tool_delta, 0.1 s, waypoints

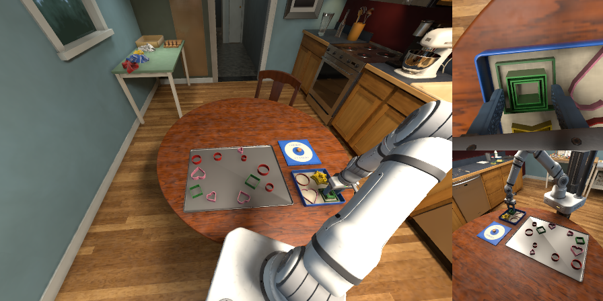R 543 725 353, 0 100 0, -100 0 -7, 54. Base. Camera 1517, 0 75 66, 100 0 0

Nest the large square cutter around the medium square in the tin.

R500503485499500499500 B500500500
